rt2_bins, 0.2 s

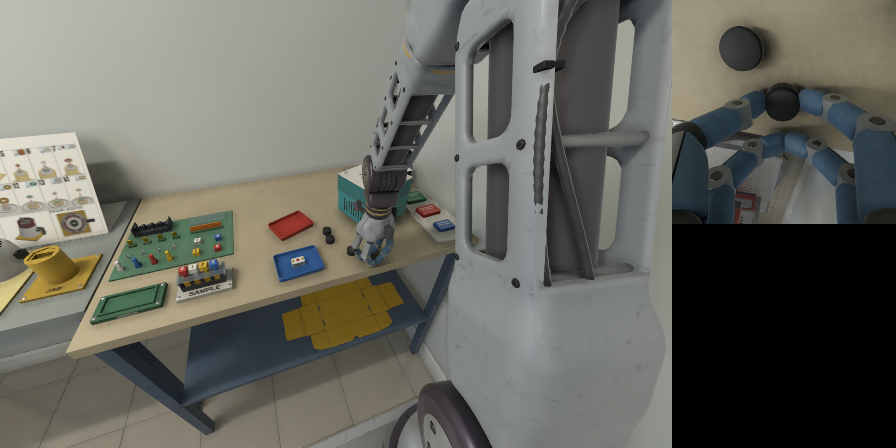R 726 -82 16, 0 0 -100, 25 -97 0, 22, tips 18 -20 146, 18 18 146, -18 6 142, -18 -5 142. Base. Head -19 39. Camera 321 162 503, 74 -26 -63, -33 -94 0

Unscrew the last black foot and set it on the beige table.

0 128 128 128 129 129 130 237 127 117 132 128 144 135 128 136 131 128 120 131 128 128 128 128 128
